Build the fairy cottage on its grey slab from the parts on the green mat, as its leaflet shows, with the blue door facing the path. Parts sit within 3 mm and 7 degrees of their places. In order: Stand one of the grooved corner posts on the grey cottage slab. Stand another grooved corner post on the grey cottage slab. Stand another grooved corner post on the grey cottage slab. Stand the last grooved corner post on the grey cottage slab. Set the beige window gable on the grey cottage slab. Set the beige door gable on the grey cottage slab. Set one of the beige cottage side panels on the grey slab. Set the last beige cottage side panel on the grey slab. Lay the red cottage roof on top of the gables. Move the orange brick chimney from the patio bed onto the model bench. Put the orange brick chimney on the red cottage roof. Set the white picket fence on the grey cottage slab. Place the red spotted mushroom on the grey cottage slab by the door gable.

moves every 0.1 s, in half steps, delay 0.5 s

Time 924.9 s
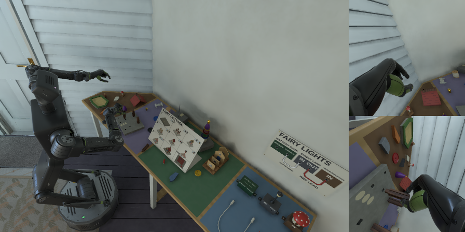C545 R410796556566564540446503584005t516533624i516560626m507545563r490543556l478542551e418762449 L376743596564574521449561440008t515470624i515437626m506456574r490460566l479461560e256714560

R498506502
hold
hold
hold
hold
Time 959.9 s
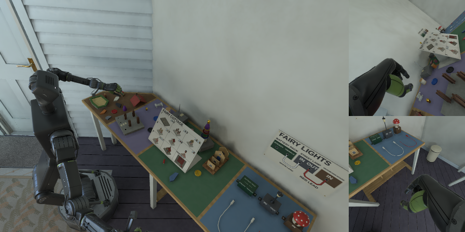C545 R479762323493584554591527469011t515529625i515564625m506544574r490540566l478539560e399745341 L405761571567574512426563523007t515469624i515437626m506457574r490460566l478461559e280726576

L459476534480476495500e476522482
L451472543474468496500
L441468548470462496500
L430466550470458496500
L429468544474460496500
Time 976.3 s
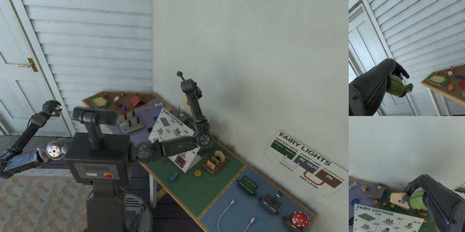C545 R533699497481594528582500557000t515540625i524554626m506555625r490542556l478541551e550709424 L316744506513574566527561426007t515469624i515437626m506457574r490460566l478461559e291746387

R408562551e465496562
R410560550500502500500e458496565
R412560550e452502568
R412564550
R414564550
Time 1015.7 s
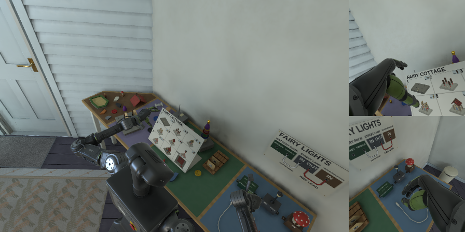C545 R608744362505579561592520467006t515537624i524557626m506557625r490540566l479539560e587717267 L479745492555575537468560427096t515511623i524396625m506395626r490460566l478461559e378746425

L533526468482490497500t500495500i500503500m500505500e525446550
L528524472484492498500t500495500i500510500m500505500e531478539
L529522470484494500500i500504500e543534526
L535524465482496499500t500495500i500504500m500506500e554578516
R498498498 L547528456478498499500t500489500i500510500m500512500
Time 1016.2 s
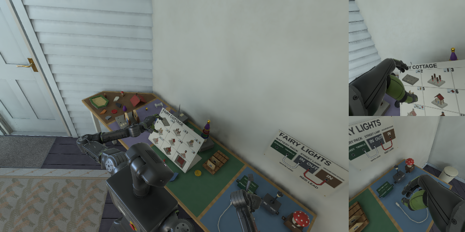C545 R608744362505579561592520467006t515537624i524557626m506557625r490540566l479539560e587717267 L488754483553579531481546413075t515499625i524408626m506409625r490460566l478461559e384744434

L560532446476498499500t500499500i500501500m500501500
L572536438474502500500t500494499i500504499m500502499r500500499l501500499
L581536431471504502500t500496500i500507500m501506500r500500499l501500500
L583534427471508502500t500489500i500512500m500512500r500499500
L585530427473512504500t500489500i500512500m500512500r500500501
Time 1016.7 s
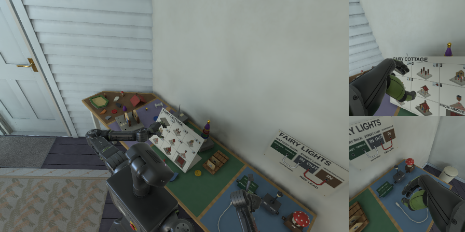C545 R608744362505579561592520467006t515537624i524557626m506557625r490540566l479539560e587717267 L497761474552582522489532406059t515490624i524417626m506416625r490460566l478461559e394746443

L587528428477516507500t500490500i500506500m500505500e608534493
L587526428479518507500t500497500i500503500m500504500e602522491
L589526430480522509500t500497500e599516488
L593526433486528512500t500496499i499504499m500504499r500500499e599508486
L594528439491532517500t499500500i500501500m500501500e601496486
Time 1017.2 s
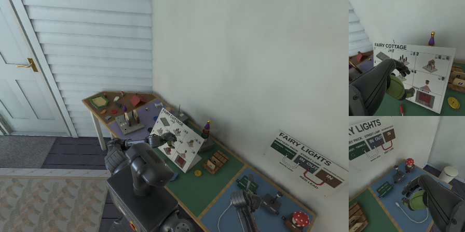C545 R608744362505579561592520466006t515537624i524557626m506557625r490540566l479539560e587717267 L517771457552586500487508401038t515481624i524428626m506427625r490460566l479461559e423769445

L593528447497536522500t499500500e599484488
L592528463504538525500e596470490
L589530483514538526500e594460491
L582530504523534526500
L575528523530532527500
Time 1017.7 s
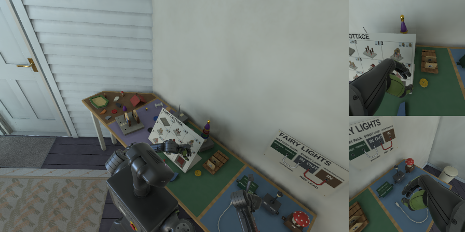C545 R608745362505579561592520466006t515537624i524557626m506557625r490540566l479539560e587717267 L542779436541588475468488406020t516471624i524436625m506435625r490460566l479461559e451775442

L570520545537528526500
L568516560541522524500
L561510565539516522500
L552506562538512518500e560444476
L537502552531508511500e542448486
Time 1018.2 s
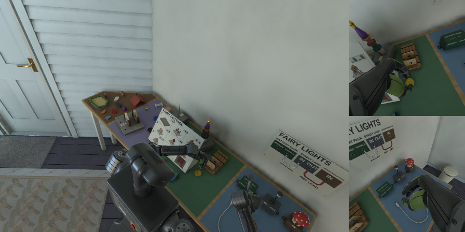C545 R608745362505579561592520466006t515537624i524557626m506557625r490540566l479539560e587717267 L566788428509596473443483420020t515471624i524436626m506436625r490460566l479461559e477766439

L523498540521504505500e529458492
L510496526514502502500e517474494
hold
hold
hold
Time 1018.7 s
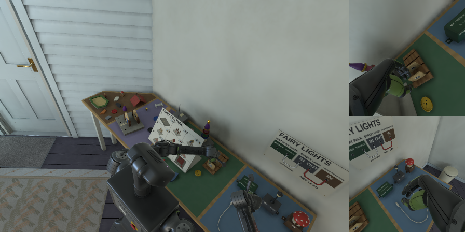C545 R608745362505579561592520467006t515537624i524557626m506557625r490540566l479539560e587717267 L583793443484598507430494429020t515471624i524436626m506436625r490460566l479461559e496751434

hold
hold
hold
hold
hold
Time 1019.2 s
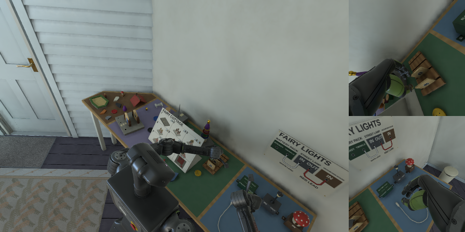C545 R608744362505579561592520467006t515537624i524557626m506557625r490540566l479539560e587717267 L586792450481596519429500430020t515471624i524436626m506436625r490460566l479461559e500745433

L496496499
L496494499
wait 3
L498504498
L497514493e505496497
L496526487e505496497
L496534485e505498495
L496542485e505504491
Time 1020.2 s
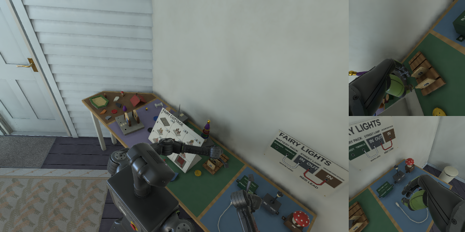C545 R608744362505579561592520467006t515537624i524557626m506557625r490540566l479539560e587717267 L586792450482597518429500430020t515471624i524436626m506436625r490460566l479461559e500745433

L495542491e503510490
L494536497
L494528499
L494516501
L496510501
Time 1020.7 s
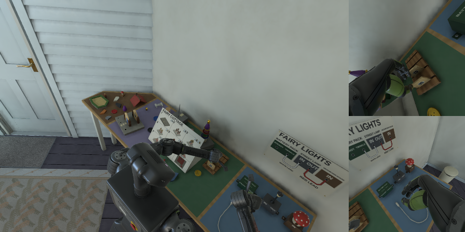C545 R608744362505579561592520467006t515537624i524557626m506557625r490540566l479539560e587717267 L586799447482597519429500430020t515471624i524436626m506436625r490460566l479461559e501745433

hold
hold
hold
Lt500495500i500506500m500505500
hold
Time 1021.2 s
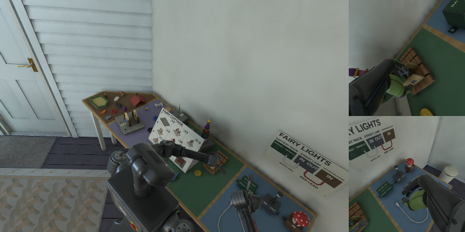C545 R608744362505579561592520467006t515537624i524557626m506557625r490540566l479539560e587717267 L585807447482597518429500430020t515471624i524436626m506436625r490460566l479461559e500748431

Li500506500m500505500
Lt500496500i500506500m500505500
Lt500496500i500506500m500505500
Lt500496500i500506500m500505500
Lt500496500i500505499m500505500
L496498499t501496499i499504498m500502499
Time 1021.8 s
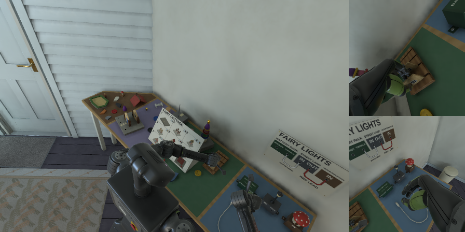C545 R608744362505579561592520467006t515537624i524557626m506557625r490540566l479539560e587717267 L586807447482597518429500430012t515467624i524441626m506440625r490460566l479461559e500748431

Lt501488496i498507497m500504497r500500498l500500498
Lt502480492i497510496m499507495r500500497
Lt502479491i497511495m499508495r500500497l501500497
Lt502479492i496513495m499509496r500500497
Lr500500497l501499498
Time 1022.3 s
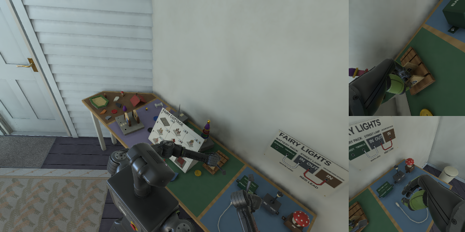C545 R608744362505579561592520467006t515537624i524557626m506557625r490540566l479539560e587717267 L586807447482597519429500430002t515464625i525447626m506447626r490460566l479461559e500748431

Lr500500497l500500498
Lr500500497l500500498
L496494499
L496490499r500499497l500499498
L498484500
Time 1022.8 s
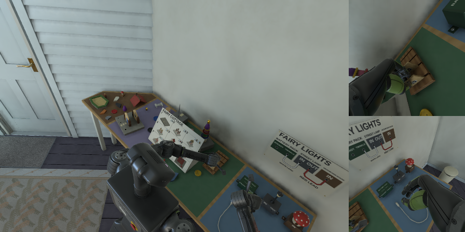C545 R608744362505579561592520467006t515537624i524557626m506557625r490540566l479539560e587717267 L585807447482597519429500430000t515462624i524447626m506447625r490460562l479461556e500748431

L498476500
L495462495r499499499l500499499e504468513
L489450490498496502500e504460515
L478438485498488502500
L463428474497480504500i498512495r500498499l500499499
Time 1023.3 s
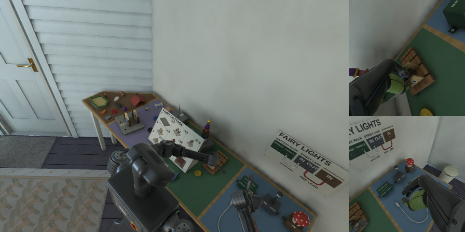C545 R608744362505579561592520467006t515537624i524557626m506557625r490540566l479539560e587717267 L585806447482597519429500430000t514462624i523447626m506447625r490460558l479460553e500748431

L443422474499474504500
L424422479497468504500
L406428490497464504500e474472537
L396440505497462504500e465452547
L390456520497464506500e452434556
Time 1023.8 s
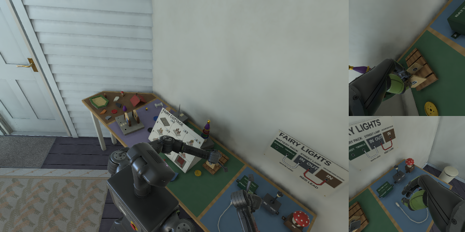C545 R608744362505579561592520467006t515537624i524557626m506557625r490540566l479539560e587717267 L583794444480597517433499426000t514462624i523448626m506447625r490459557l478459552e500741435

L386468534497466506500e441426556
L385478544499468504500e429424554
L385488552499470504500e420424547
L386494558497472504500e418424539
L388498565498474502500e413424530
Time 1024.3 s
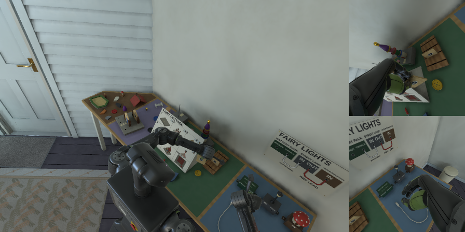C545 R608745362505579561592520467006t515537624i524557626m506557625r490540566l479539560e587717267 L560776441474596508458496409000t514462624i525448626m506447625r490457556l478458551e493733445

L391500569500476502500e407450527
L393504571500476502500e403486524
L396506574500476502500e402504520
L396508578500478500500e399508514
L400508578502480500500e406508507
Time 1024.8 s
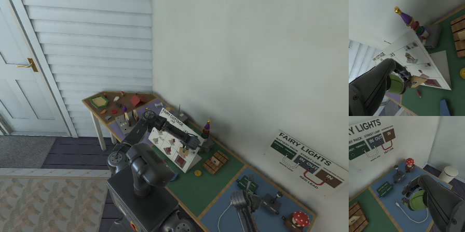C545 R608744362505579561592520467006t515537624i524557626m506557625r490540566l479539560e587717267 L530773453471596500484495401000t514462624i525448626m506447625r490457556l478458551e473713458

L401510581502480500500t504479491e409512501
L405510581502480500500e416512496
L405510583502480500500e426510491
L407508586502480500500
L409508586502482500500
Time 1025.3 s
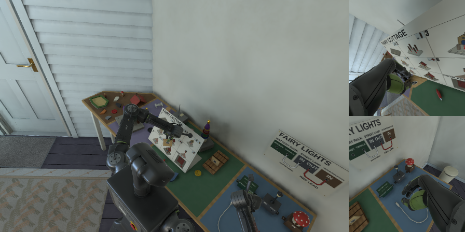C545 R608744362505579561592520467006t515537624i524557626m506557625r490540566l479539560e587717267 L502775473472596493506495400000t514462624i525448626m506447625r490457556l478458551e446708464

L411508586504482501500
L412508588504482501500
L414508591504482499500
L416508593504484499500
L418506593504484501500
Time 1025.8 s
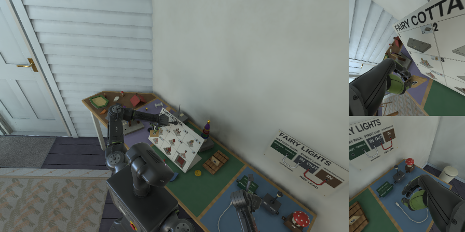C545 R608744362505579561592520467006t515537624i524557626m506557625r490540566l479539560e587717267 L477778496473596489524496403000t515462624i525448626m506447625r490457556l478458551e424711463

L420504593504484501500e510504503
L427502588504484499500e523502509
L436502580504486499500e529508510
L451502562504490501500e533508511
L468500542504494501500
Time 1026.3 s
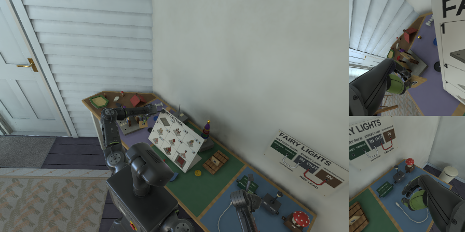C545 R608744362505579561592520467006t515537624i524557626m506557625r490540566l479539560e587717267 L454780520475596487540498408000t515462624i525448626m506447625r490457556l478458551e414715460

L485496522502496500500i496512494
L495498507502498500500
hold
hold
hold
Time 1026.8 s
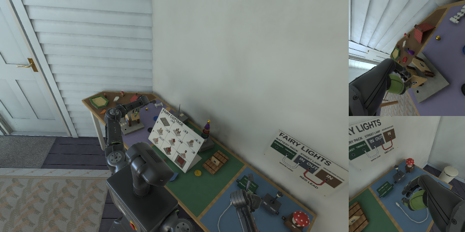C545 R608744362505579561592520467006t515537624i524557626m506557625r490540566l479539560e587717267 L436782541477596486551500414000t515462624i525448626m506447625r490457556l478458551e419717462

hold
hold
hold
hold
L501496496
L503496494
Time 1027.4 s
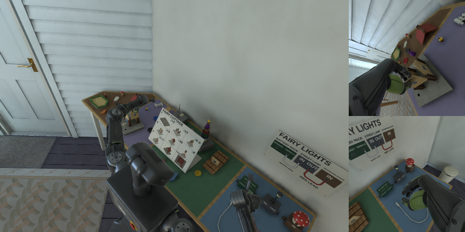C545 R608744362505579561592520467006t515537624i524557626m506557625r490540566l479539560e587717267 L435782544477596487552500415000t514462624i525448625m506447625r490457556l478458551e422717463

hold
hold
L500496498
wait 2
L496500497502498500500
L494502499502496502500
L490506499503494505500t505479492i496513495
L490510501505492505500
L490510501505494505500
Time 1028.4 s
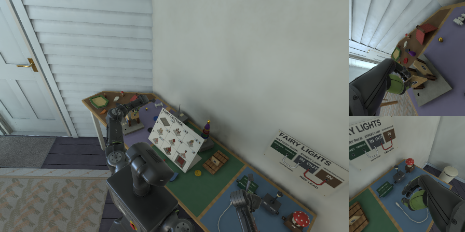C545 R608744362505579561592520467006t515537624i524557626m506557625r490540566l479539560e587717267 L435782543477596487552500415000t514462624i525448625m506447625r490457556l478458551e422717463

L492504499503496505500
L494500497
L498498498502498500500
hold
hold
